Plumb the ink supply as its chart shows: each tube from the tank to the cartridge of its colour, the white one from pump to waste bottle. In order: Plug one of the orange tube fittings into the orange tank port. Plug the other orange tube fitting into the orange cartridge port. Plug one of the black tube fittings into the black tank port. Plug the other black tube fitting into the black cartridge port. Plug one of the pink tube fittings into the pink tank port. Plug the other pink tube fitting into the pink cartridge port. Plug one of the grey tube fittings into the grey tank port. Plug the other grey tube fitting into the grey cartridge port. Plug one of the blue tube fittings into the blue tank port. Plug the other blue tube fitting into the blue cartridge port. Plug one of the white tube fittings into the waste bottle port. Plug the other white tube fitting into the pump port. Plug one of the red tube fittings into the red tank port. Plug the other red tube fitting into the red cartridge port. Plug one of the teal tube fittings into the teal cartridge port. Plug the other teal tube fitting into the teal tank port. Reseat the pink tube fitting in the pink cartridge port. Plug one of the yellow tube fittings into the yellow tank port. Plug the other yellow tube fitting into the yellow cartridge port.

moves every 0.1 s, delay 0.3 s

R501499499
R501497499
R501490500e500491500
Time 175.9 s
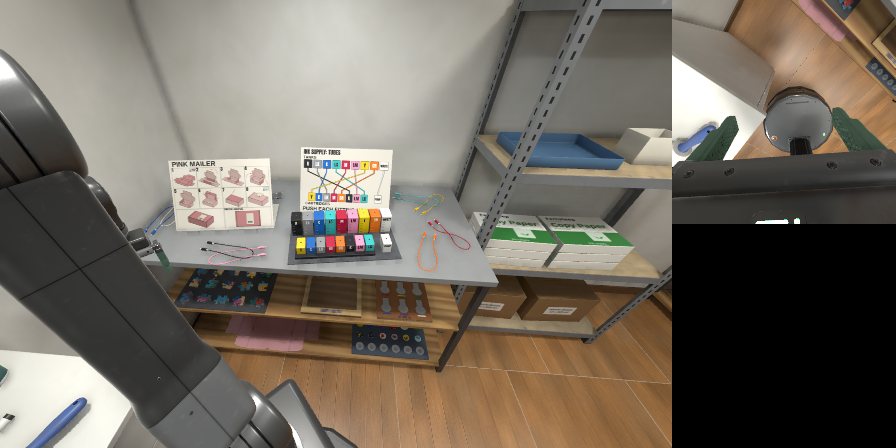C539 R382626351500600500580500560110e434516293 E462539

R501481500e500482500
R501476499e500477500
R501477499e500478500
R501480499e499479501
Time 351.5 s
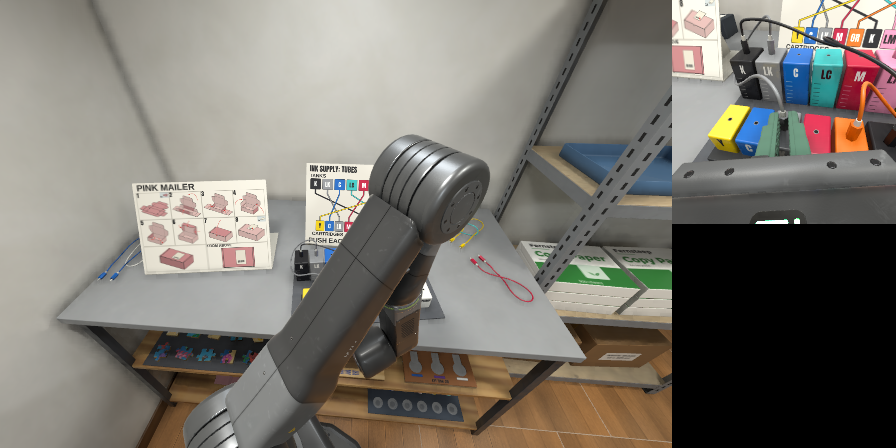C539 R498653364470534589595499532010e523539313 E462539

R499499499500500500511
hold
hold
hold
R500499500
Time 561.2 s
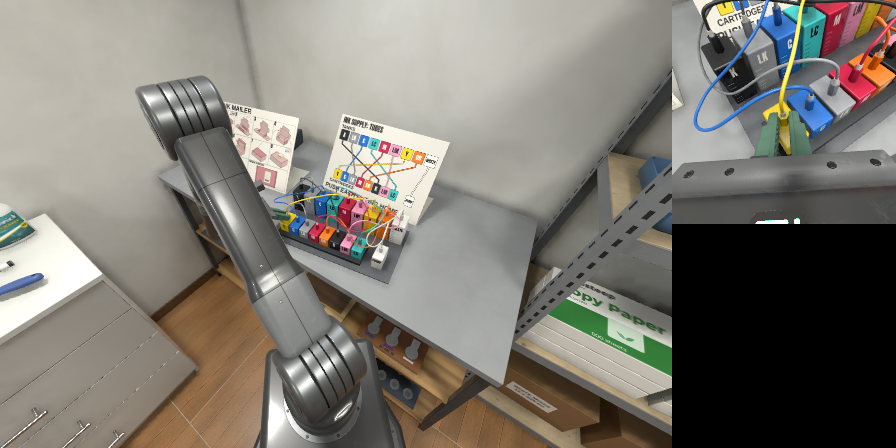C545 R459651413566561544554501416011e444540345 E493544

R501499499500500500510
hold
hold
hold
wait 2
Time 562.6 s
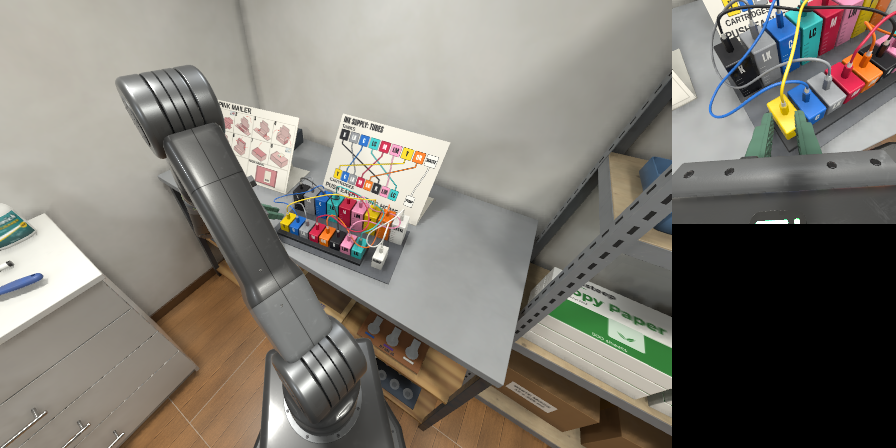C545 R451641408562562548558505419046e446532335 E493544

R482438518513498512500
R477442525514499512500
R472446529513499512500
R470448531512499511500
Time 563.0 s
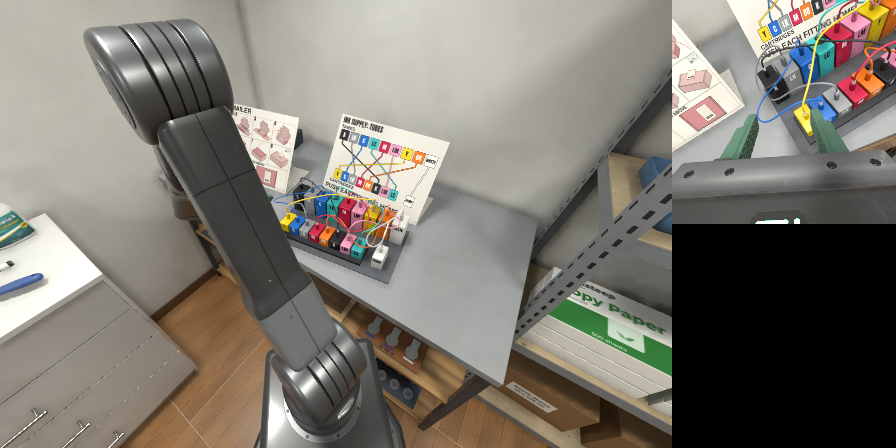C545 R444614411549562561559528424060e457519320 E493544

R471453530511499510500
R475460526510500509500
R481470520508500507500
R488480513505500504500
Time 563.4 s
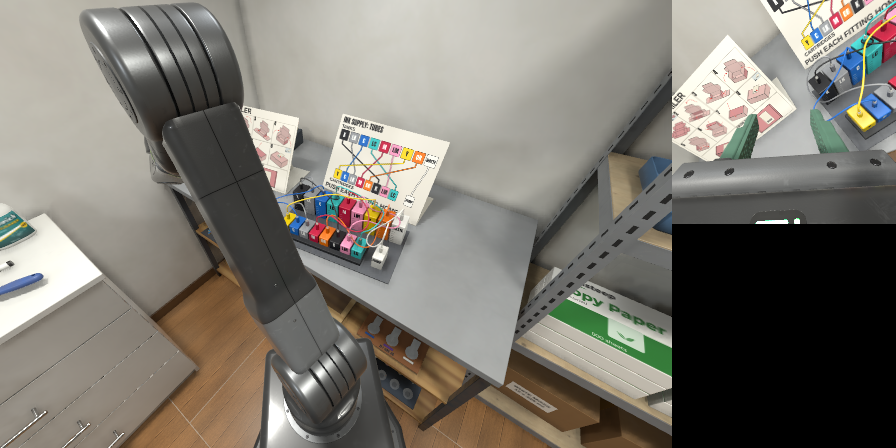C545 R434595422540558571554548431060e460518318 E493544

R494488507503499502500
hold
hold
hold
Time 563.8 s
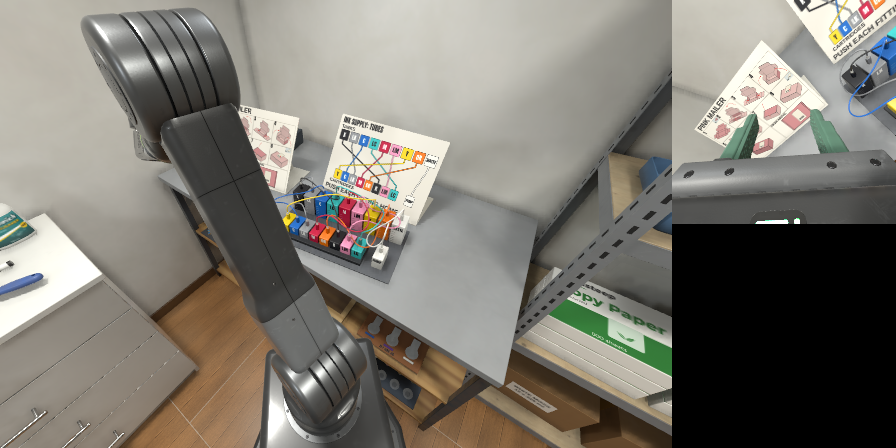C545 R426583430535554576549559436060e458519319 E493544

R501499499
hold
hold
hold
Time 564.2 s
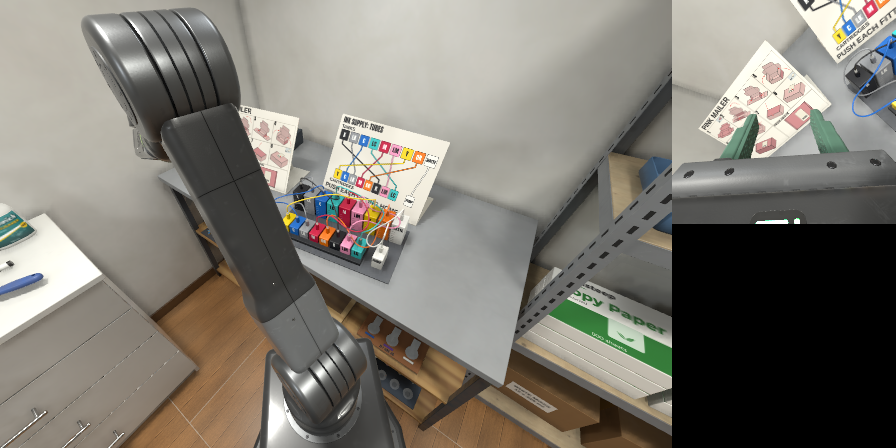C545 R426583430535554577550559436060e459519319 E493544

hold
hold
hold
hold
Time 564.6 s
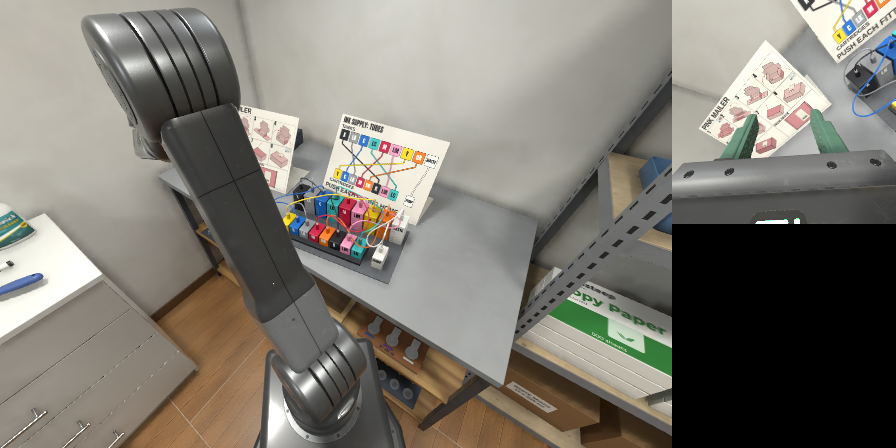C545 R426583430535554577550559436060e459519319 E493544

hold
hold
hold
hold
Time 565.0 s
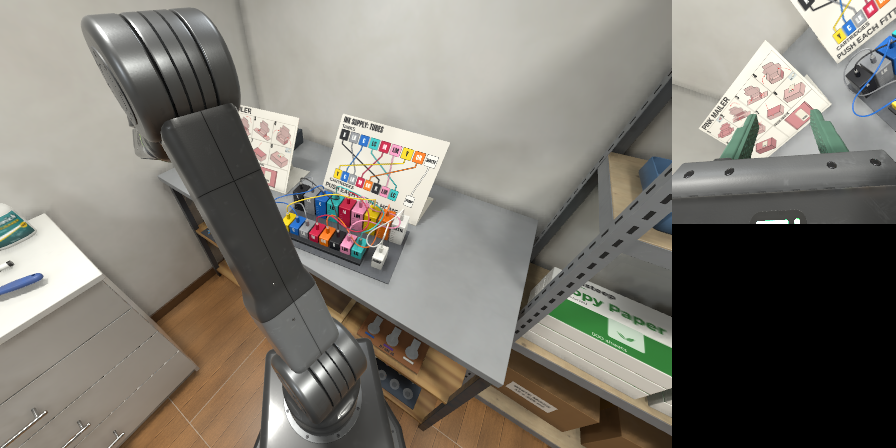C545 R426583430535554577550559436060e459519319 E493544

done
